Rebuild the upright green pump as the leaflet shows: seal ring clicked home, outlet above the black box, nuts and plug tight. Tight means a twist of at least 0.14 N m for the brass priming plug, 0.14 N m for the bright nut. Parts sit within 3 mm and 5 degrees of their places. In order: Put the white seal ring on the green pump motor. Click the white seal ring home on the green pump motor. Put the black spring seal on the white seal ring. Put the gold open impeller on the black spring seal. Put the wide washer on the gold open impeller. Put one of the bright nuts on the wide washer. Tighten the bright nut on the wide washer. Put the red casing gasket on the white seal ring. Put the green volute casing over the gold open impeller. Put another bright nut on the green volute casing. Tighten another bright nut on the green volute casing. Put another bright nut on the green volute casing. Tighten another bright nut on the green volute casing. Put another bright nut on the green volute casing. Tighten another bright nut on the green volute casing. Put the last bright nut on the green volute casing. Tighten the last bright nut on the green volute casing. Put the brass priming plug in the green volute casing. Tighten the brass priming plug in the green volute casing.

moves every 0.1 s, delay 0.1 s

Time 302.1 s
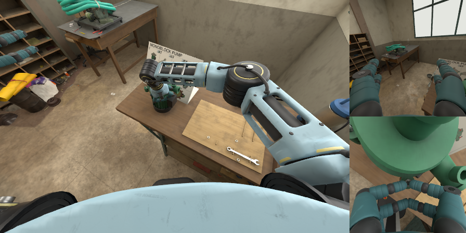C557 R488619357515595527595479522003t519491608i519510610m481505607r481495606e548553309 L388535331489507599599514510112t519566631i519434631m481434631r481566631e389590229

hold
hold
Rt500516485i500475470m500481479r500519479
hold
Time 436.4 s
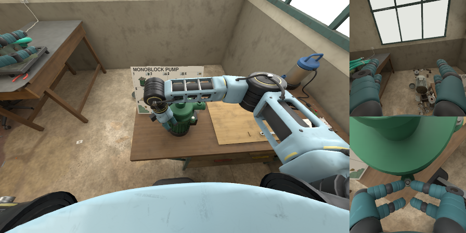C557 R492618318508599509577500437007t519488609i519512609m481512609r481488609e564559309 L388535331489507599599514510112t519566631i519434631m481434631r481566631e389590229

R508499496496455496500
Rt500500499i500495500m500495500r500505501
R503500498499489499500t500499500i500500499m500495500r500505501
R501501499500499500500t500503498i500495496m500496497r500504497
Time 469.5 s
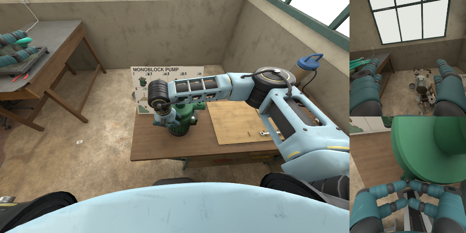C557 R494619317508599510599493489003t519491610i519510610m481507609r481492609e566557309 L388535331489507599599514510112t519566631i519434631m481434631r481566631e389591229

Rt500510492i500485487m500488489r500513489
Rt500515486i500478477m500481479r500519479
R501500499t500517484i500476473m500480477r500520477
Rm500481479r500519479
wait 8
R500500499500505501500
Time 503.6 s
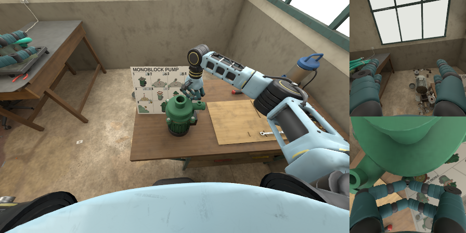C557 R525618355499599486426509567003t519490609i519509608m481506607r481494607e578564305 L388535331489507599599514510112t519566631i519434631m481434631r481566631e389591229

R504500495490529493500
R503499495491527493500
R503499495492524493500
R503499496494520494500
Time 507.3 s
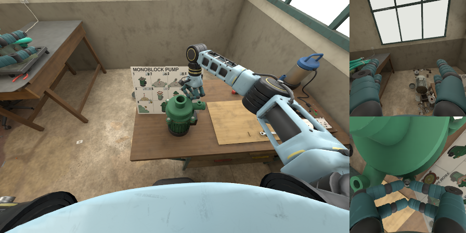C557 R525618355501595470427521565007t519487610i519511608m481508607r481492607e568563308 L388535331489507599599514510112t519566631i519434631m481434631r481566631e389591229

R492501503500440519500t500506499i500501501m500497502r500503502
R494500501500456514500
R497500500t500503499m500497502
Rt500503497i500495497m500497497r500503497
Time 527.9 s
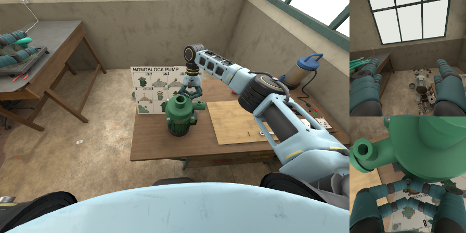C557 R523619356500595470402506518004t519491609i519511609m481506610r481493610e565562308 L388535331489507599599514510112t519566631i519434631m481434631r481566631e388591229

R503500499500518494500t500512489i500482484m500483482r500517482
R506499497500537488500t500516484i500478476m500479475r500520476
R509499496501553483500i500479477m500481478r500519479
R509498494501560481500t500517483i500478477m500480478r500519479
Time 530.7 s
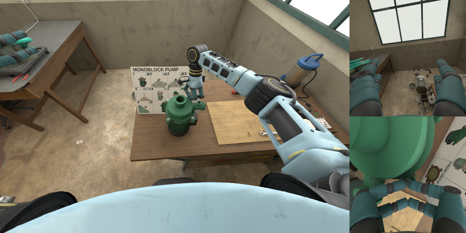C557 R526618353500595470465528589003t519489610i519509608m481507608r481493608e571564307 L388535331489507599599514510112t519566631i519434631m481434631r481566631e389591229

R496502505500449516500e487495504
R494502506499441519500t500500499m500503500r500497500e485494502
R493501505500438519500m500503501r500497501e485494503
R492501504500440519500
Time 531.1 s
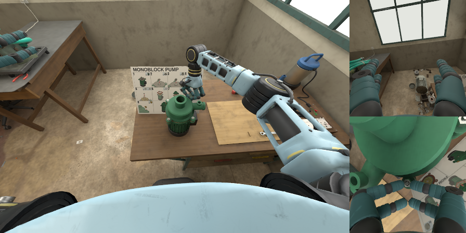C557 R525619355500595470421519559008t519487610i519511608m481510608r481490608e567563308 L388535331489507599599514510112t519566631i519434631m481434631r481566631e389591229

R494500501500456514500
R497500500500474508500
hold
hold
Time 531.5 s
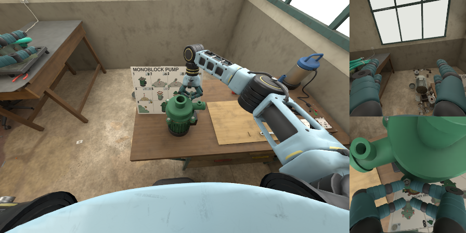C557 R523619356501595470402506517008t519487609i519512609m481511609r481489608e565562308 L388535331489507599599514510112t519566631i519434631m481434631r481566631e389591229

hold
hold
R501499499500501500500t500505500i500496500m500495500r500504500
hold
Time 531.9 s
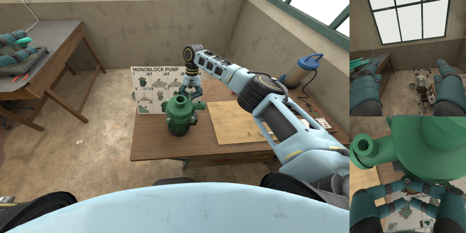C557 R523619356501595470401506516006t519488609i519511609m481511609r481489609e564562308 L388535331489507599599514510112t519566631i519434631m481434631r481566631e389591229

Rt500501500i500496500m500495500r500504500
R501500498500503499500t500498499i500501500m500495500r500504500
R504501497500519494500t500504497i500495497m500496497r500504497
R508500496501537488500t500511491i500486488m500487487r500513488
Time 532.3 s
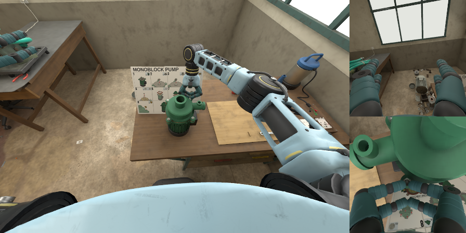C557 R523619356501595470402506518003t519489609i519509608m481506609r481493609e564562308 L388535331489507599599514510112t519566631i519434631m481434631r481566631e389591229

R510499495501552484500t500517485i500479479m500481477r500519478
R510498493501559482500t500518483i500478476m500480477r500520477
R509498491501562481500m500481479r500519480e513502499
R507497491501559481500t500514488i500482484m500485485r500515486e512500498
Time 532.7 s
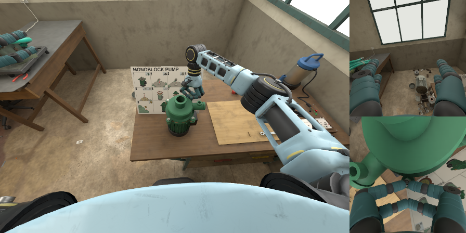C557 R525619354500595470434523571002t519489609i519508607m481504606r481495606e569563307 L388535331489507599599514510112t519566631i519434631m481434631r481566631e389591229

R505497492500544486500t500505496i500493496m500494496r500506496
R503498495500522493500t500499500i500502501m500501500r500499500
R500500499500492502500t500498500i500503501m500502500r500498500
R498501502500466511500
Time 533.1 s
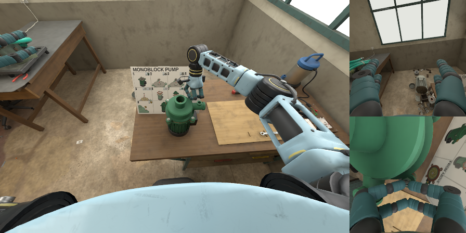C557 R526618353501595470463528588004t519488610i519509607m481506607r481493607e571563307 L388535331489507599599514510112t519566631i519434631m481434631r481566631e389591229

R496502505500449516500t500499500
R494502506499441519500m500500499r500500499
R492501505500438519500i500501500
R492501504500440519500t500506499i500497501m500497502r500503502
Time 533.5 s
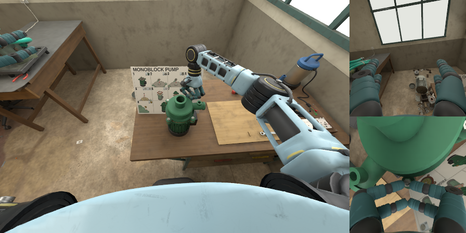C557 R525619355500595470421519559007t519487610i519511608m481507607r481492606e568563308 L388535331489507599599514510112t519566631i519434631m481434631r481566631e389591229

R494500502500456514500r500502503
R497500500t500503500r500503503
Rt500503497i500496497m500496497r500503497
R501501499500499500500t500510491i500486488m500487487r500513487
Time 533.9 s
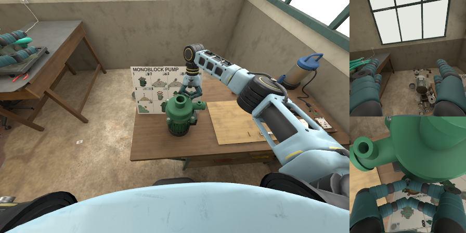C557 R523619356501595470402506517003t519490610i519510609m481506610r481493610e564563308 L388535331489507599599514510112t519566631i519434631m481434631r481566631e389591229

R504501498501518494500t500515485i500480478m500480476r500519477e503499501
R507500497501537488500t500516483i500478475m500480475r500520476e508498500
R509499495501552484500t500517483m500480477r500520478
R509499494501560482500i500478476m500480478r500520480
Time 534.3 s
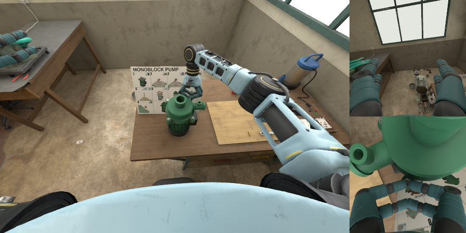C557 R524619356501595470408513538003t519490609i519509608m481504607r481495606e565563308 L388535331489507599599514510112t519566631i519434631m481434631r481566631e389591229

R509498492500563481500
R507497491500560481500t500514487i500482483m500484484r500516485
R505498492500544486500t500505496i500493495m500494495r500506495
R503498495500522492500t500499500i500502501m500501500r500499500
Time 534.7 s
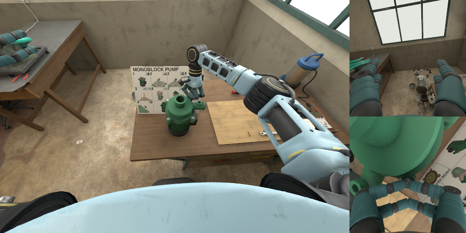C557 R526618353500595470459528587002t519489610i519508607m481505607r481495607e570564307 L388535331489507599599514510112t519566631i519434631m481434631r481566631e388591229

R500500499500492502500t500497500i500504501m500503500r500497500
R498501503500466510500m500502499r500498499
R496502506500449516500t500499500i500502501m500504500r500497500e486495503
R494502506500441519500r500497501e485493504
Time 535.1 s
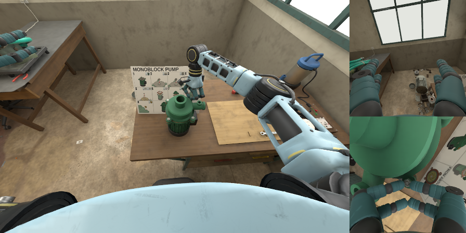C557 R526619354501595470440525576008t519487610i519511608m481508607r481492607e569564307 L388535331489507599599514510112t519566631i519434631m481434631r481566631e389591229

R493501505500438520500t500501499i500500501m500503501r500497502
R492501503500440519500t500506499i500496501m500496501r500503502
R494500501500456514500i500496501m500496501
Rt500500499i500496501m500496501r500504501
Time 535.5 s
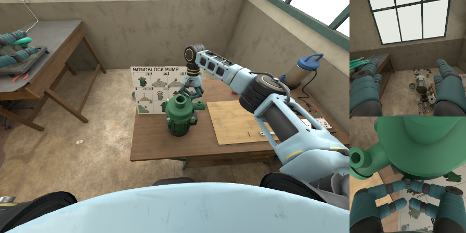C557 R523619355501595470405510530004t519489610i519510609m481509608r481491608e566562308 L388535331489507599599514510112t519566631i519434631m481434631r481566631e389591229

Rt500501499i500499500m500501500r500499500
R501501500500500500500t500508494i500490492m500491492r500509492
R505500498500518494500t500514488i500483483m500483482r500517482
R508500497501537488500t500518483i500478475m500479476r500521476
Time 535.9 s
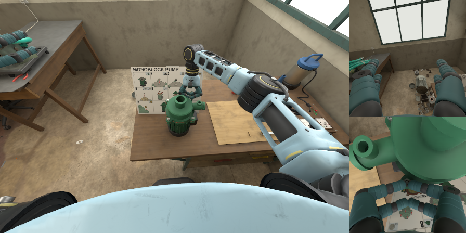C557 R523619356501595470402507521003t519490609i519509609m481505607r481495607e565562308 L388535331489507599599514510112t519566631i519434631m481434631r481566631e389591229

R510499496501552483500m500481479r500519479
R510498494501559481500
R509498492501562481500t500518482i500479476e513500499
R508497491501560482500t500515487i500483484m500485486r500515486e513501499
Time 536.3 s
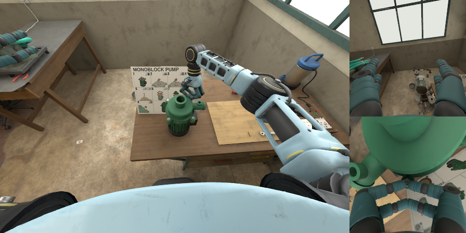C557 R525619354501595470434523571002t519489610i519508607m481504606r481495606e569563307 L388535331489507599599514510112t519566631i519434631m481434631r481566631e389591229

R506498492501544486500t500506496i500493496m500494496r500506496
R503498495500523493500t500499500i500502501m500501500r500499500
R501500499500492503500t500497500i500503501m500503500r500497500
R498501503499466511500m500502499r500498499
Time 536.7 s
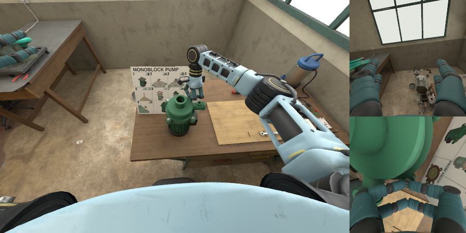C557 R526619353501595470465528589003t519489610i519508607m481506607r481494607e571563307 L388535331489507599599514510112t519566631i519434631m481434631r481566631e389591229

R496502505499449516500t500499500
R494502506500441518500
R493502505500438519500i500501500
R492501503500440519500t500506499i500501501m500498503r500503503
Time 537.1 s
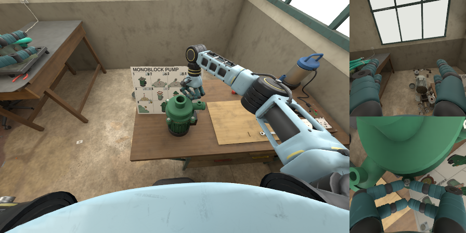C557 R524619355501595470416517552007t519487610i519511608m481508606r481492606e567563308 L388535331489507599599514510112t519566631i519434631m481434631r481566631e389591229

R494500501500456514500
Rt500502499m500497502
Rt500503498i500496498m500497498r500503498
R500501500500499500500t500503497i500495497m500497496r500503496
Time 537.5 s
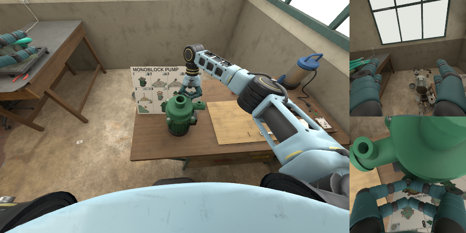C557 R523619356501595470402506517004t519491609i519511609m481507609r481494610e564563308 L388535331489507599599514510112t519566631i519434631m481434631r481566631e388591229

R503500499500518494500t500505497i500494497m500495496r500505495e501497500
R506500498501534489500i500494497m500495496r500505496
R506499498501533490500m500494496r500506496
R504500498500522493500t500506496i500494496
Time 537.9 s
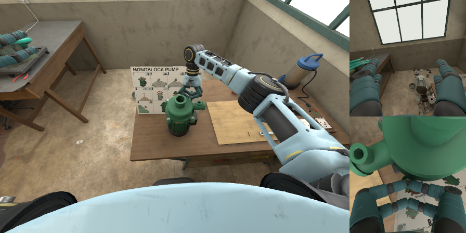C557 R524619356501595470409513540003t519490610i519509608m481506608r481494608e566563308 L388535331489507599599514510112t519566631i519434631m481434631r481566631e389591229

R503500498500511497500t500507495i500493496m500494496r500507495
Rm500493495
R501500499t500508494i500492495r500508494
Rm500492494
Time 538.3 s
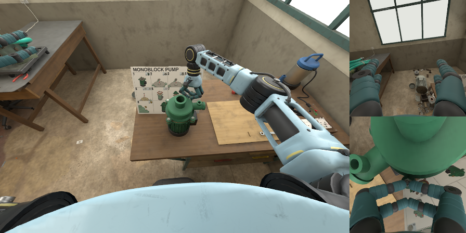C557 R524619355501595470414516548003t519490610i519509608m481506608r481495608e567563308 L388535331489507599599514510112t519566631i519434631m481434631r481566631e389591229

R501500499500503499500
R504500497500519494500t500509493i500491494m500491493r500509493
R506499495500538488500
R507498493500552483500t500510492i500490493m500490492r500510492
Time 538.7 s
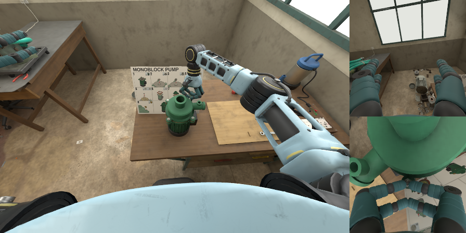C557 R525619355501595470423520561003t519490610i519509608m481505608r481495608e568563308 L388535331489507599599514510112t519566631i519434631m481434631r481566631e389591229

R507498492501556482500t500508494i500492495m500492494r500508494e511500499
R505498493501543486500t500503498i500497499m500497498r500503498
R503499496500522493500t500499500i500501501m500501500r500499500
R500500500500492503500t500497500i500504501m500503500r500497500
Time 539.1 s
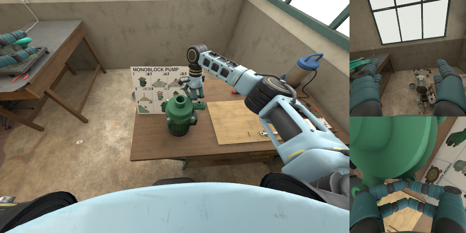C557 R526619353501595470463528589003t519490610i519509607m481506608r481494608e570563307 L388535331489507599599514510112t519566631i519434631m481434631r481566631e389591229

R498501503499466511500
R496502505500449516500i500503500
R494502506500441519500t500500499i500500501m500503500r500496500
R492501505500438519500m500503501
